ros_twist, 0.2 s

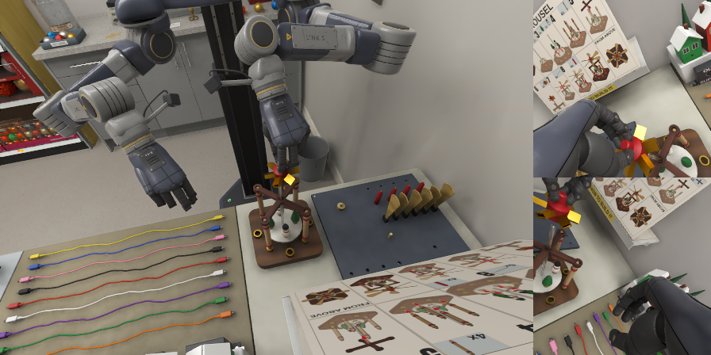R 513 -172 267, 0 0 -100, 86 51 0, 17, tips 15 31 124, 24 63 126, 6 63 125, -10 40 66, -21 39 60. L 506 51 309, -1 -1 -100, -97 -25 1, 7, tips 15 -35 124, 24 -58 126, 6 -56 125, -10 -43 56, -22 -42 51. Base. Camera 883 -16 708, -65 5 -76, 19 98 -9

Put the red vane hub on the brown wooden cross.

right_twist: {linear: {x: -0.001, y: -0.002, z: 0.000}, angular: {x: 0.00, y: 0.00, z: 0.00}}
right_gripper: {position: 0.016}
right_thumb: {thumb_x: 0.000, thumb_y: 0.000, thumb_z: 0.000}
right_index: {index_x: 0.000, index_y: 0.000, index_z: 0.000}
right_middle: {middle_x: 0.000, middle_y: 0.000, middle_z: 0.000}
right_ring: {ring_x: 0.000, ring_y: 0.000, ring_z: 0.000}
right_little: {little_x: 0.000, little_y: 0.000, little_z: 0.000}
left_twist: {linear: {x: -0.014, y: -0.023, z: -0.051}, angular: {x: 0.00, y: 0.00, z: 0.00}}
left_gripper: {position: 0.000}
left_thumb: {thumb_x: -0.005, thumb_y: 0.022, thumb_z: 0.006}
left_index: {index_x: 0.003, index_y: -0.007, index_z: 0.002}
left_middle: {middle_x: 0.000, middle_y: -0.013, middle_z: 0.008}
left_ring: {ring_x: 0.000, ring_y: 0.000, ring_z: 0.000}
left_little: {little_x: 0.000, little_y: 0.000, little_z: 0.000}
cmd_vel: {linear: {x: 0.000, y: 0.000}, angular: {z: 0.00}}
